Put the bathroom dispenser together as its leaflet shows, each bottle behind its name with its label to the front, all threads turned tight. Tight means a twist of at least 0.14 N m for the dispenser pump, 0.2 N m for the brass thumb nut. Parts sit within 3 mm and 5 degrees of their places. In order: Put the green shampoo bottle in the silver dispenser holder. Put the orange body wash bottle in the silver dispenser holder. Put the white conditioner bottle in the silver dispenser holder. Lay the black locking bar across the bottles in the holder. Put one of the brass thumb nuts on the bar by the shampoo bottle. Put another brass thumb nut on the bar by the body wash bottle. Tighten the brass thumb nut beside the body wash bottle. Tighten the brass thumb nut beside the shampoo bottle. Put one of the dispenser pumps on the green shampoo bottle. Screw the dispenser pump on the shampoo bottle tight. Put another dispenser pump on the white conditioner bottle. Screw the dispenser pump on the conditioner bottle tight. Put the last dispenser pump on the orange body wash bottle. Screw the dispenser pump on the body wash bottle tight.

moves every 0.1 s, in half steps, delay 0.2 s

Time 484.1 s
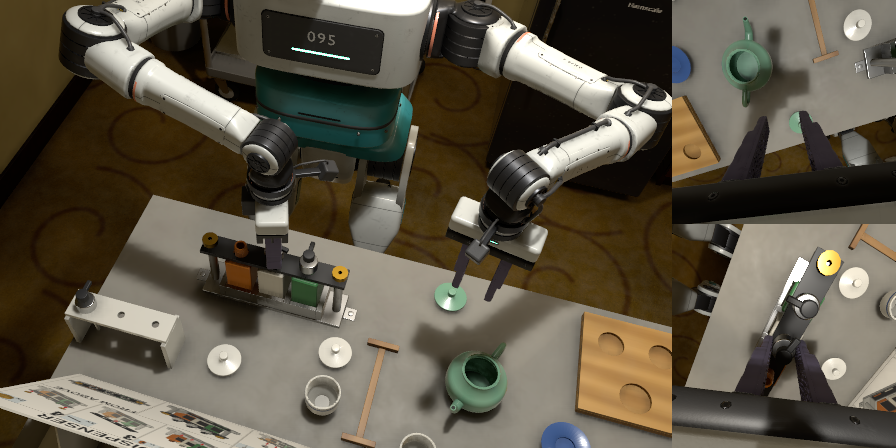C553 R486743413500600500497500400031e421664449 L566733393500600500410500544042e623680439

R500500500500510500500
hold
R500494500
R500466500
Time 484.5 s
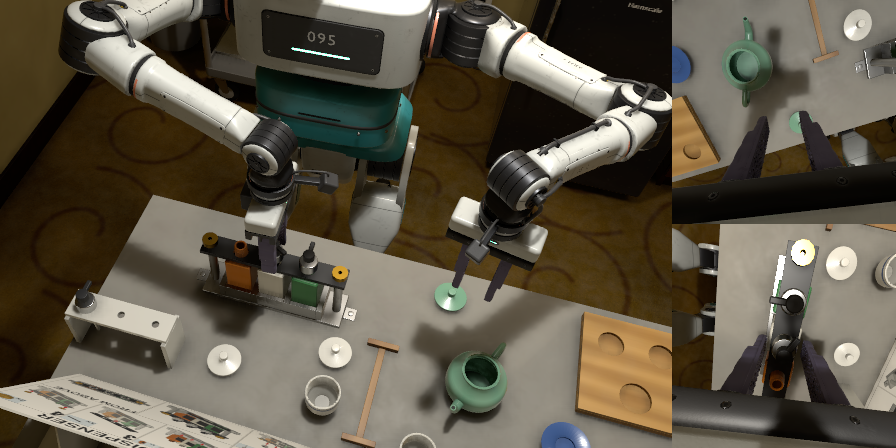C553 R486743413500600500477500403048e422662450 L566733393500600500410500544042e623680439

R500438500500492500500
R500444500500452500500
R500468500501408502500
R499488498501388502500
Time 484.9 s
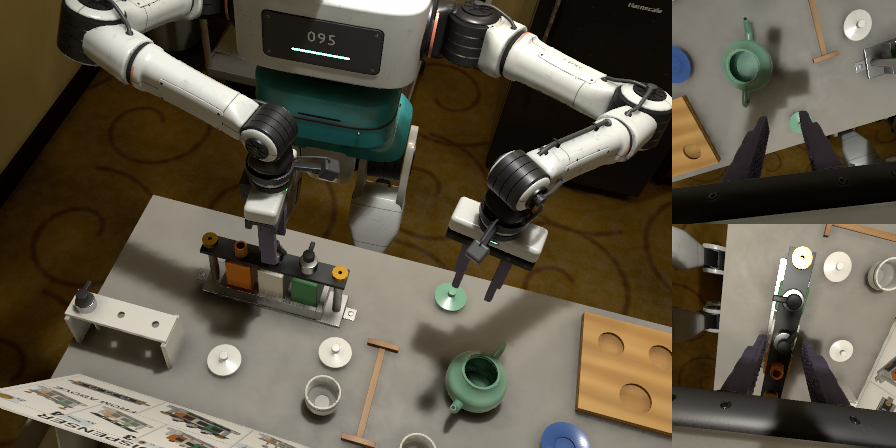C553 R486736413500600500480500402048e422659451 L566733393500600500410500544042e623680439

R500498500500386500500
R500500500500386500500
R500500500500384500500
R500500500500384500500
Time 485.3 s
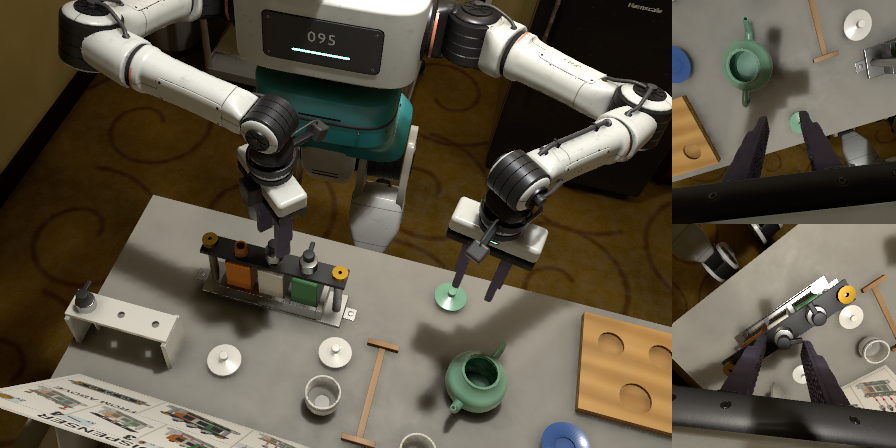C553 R486732413500600500553500415048e421662450 L566733393500600500410500544042e623680439

R500502500500384500500
R500500500500384500500
R500500500500386500500
R499500498500386500500
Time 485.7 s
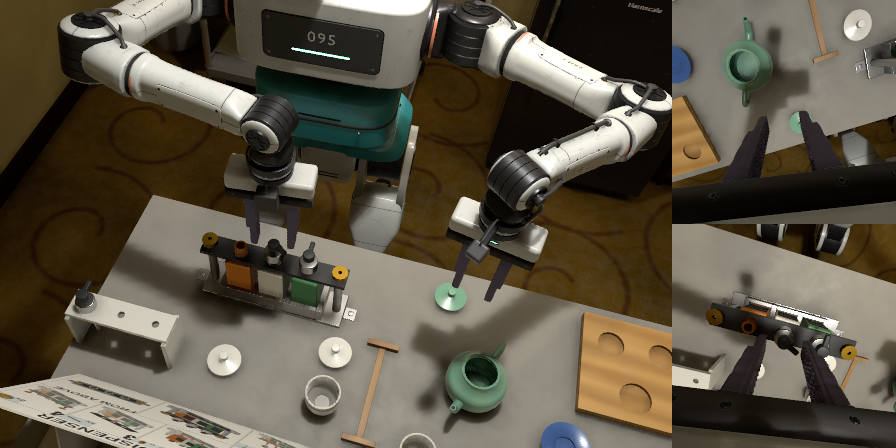C553 R486732413500600500599500486048e420666449 L566733393500600500410500544042e623680439

R500500500500384500500
R500500500500384500500
R500500500500386500500e499508498
R500502500500386500500
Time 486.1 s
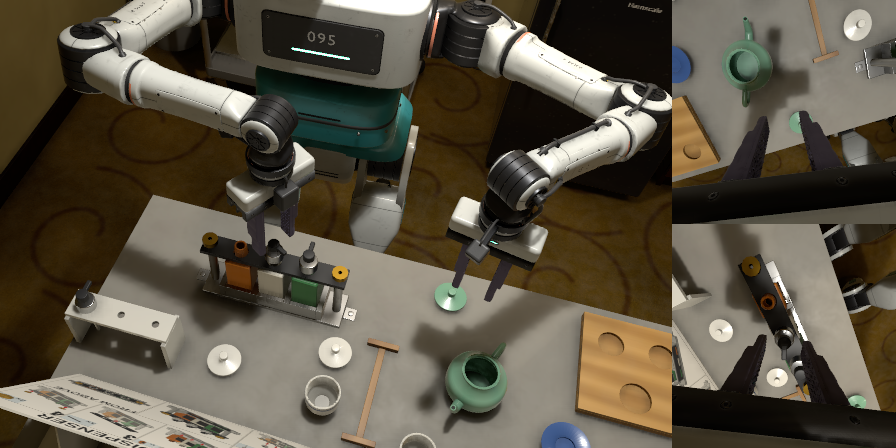C553 R486731413500600500567500574048e420670448 L566733393500600500410500544042e623680439

R500500500500384500500
R500500500500384500500
R500500500500386500500
R500500500501386502500
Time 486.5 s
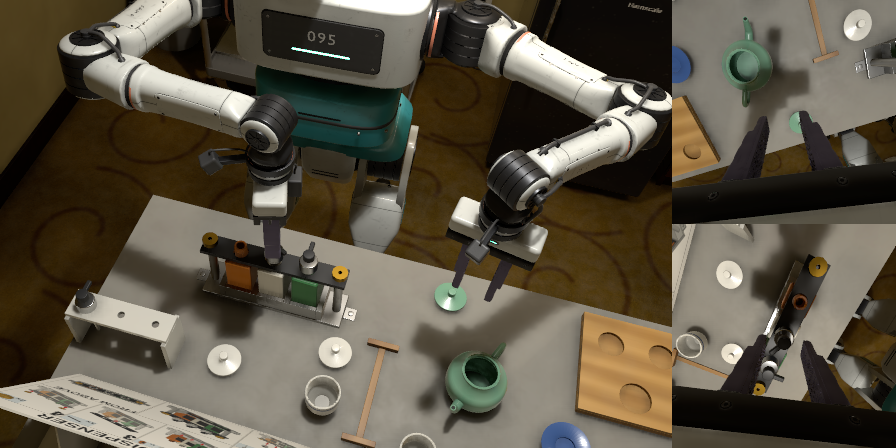C553 R486731413500600500487500599048e420672447 L566733393500600500410500544042e623680439

R500500500501384502500
R501502502500384500500
R500500500500386500500
R500500500500386500500
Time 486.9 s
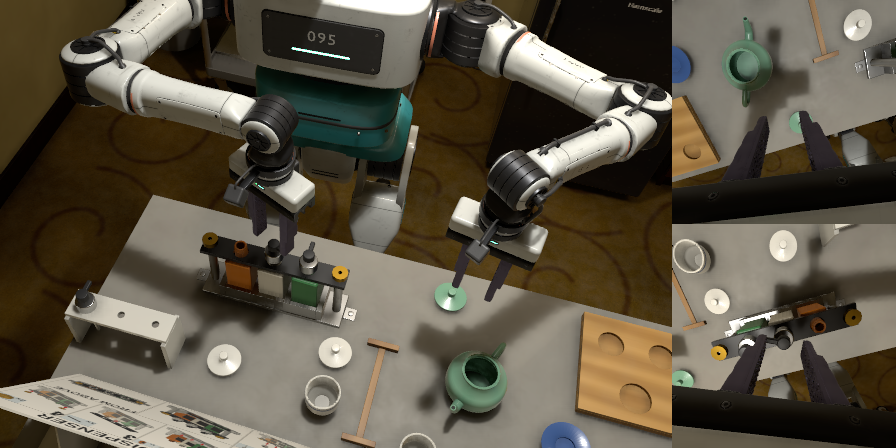C553 R486732413500600500416500555048e420675447 L566733393500600500410500544042e623680439

R500500500500384500500
R500500500500384500500
R500500500500390500500
R500500500501412502500
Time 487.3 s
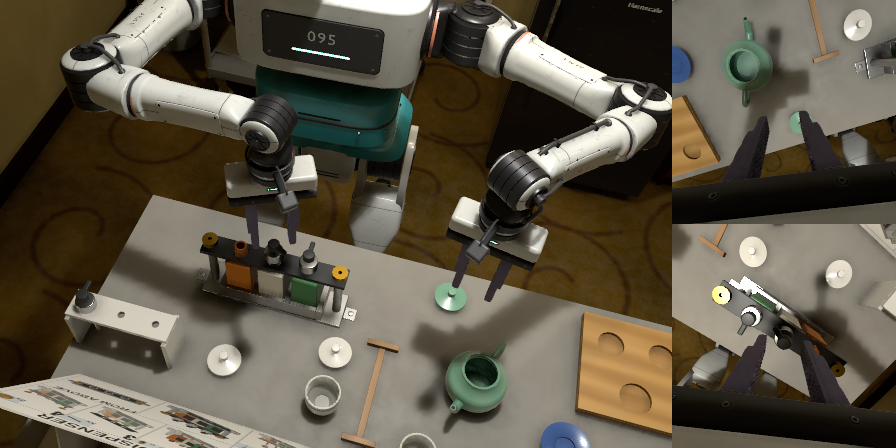C553 R486732413500600500404500471048e420677446 L566733393500600500410500544042e623680439

R500500500501438502500
R500500500500468500500
hold
hold
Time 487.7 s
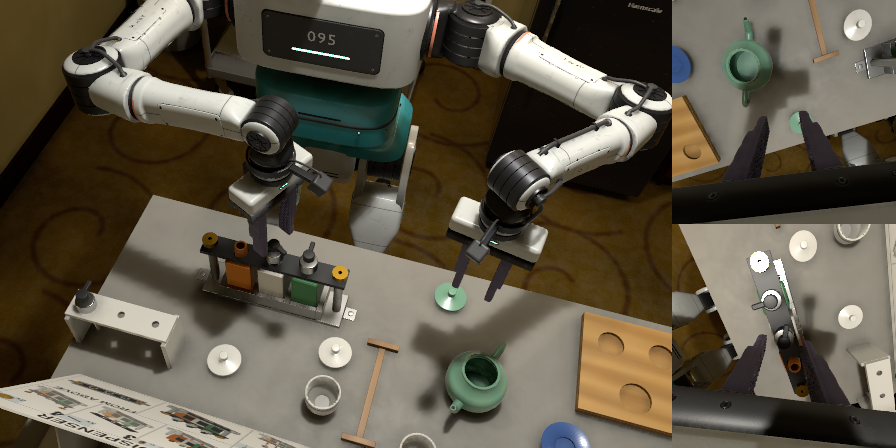C553 R486732413500600501436500423048e420679446 L566733393500600500410500544042e623680439

R500500500500500500500
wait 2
R500522500
R500544500
R500554500e496518500
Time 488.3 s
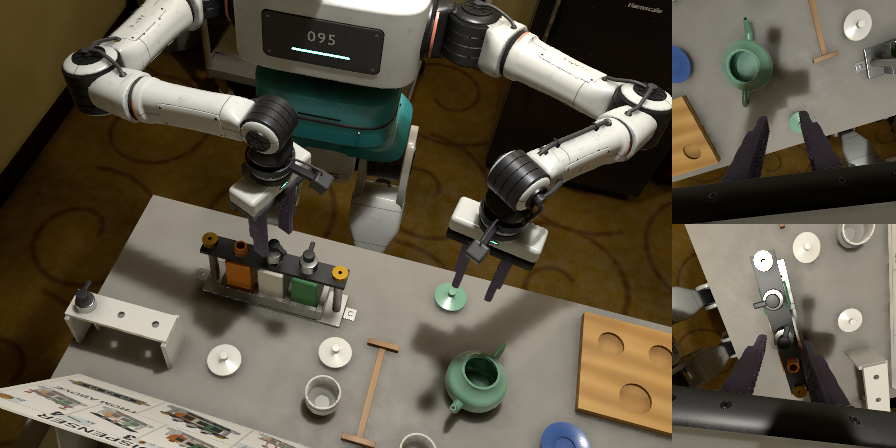C553 R486732413500600500437500422048e420679446 L566733393500600500410500544042e623680439

R500548500500500500460e494518501
R500528500500500500460
R500510500500500500460
hold
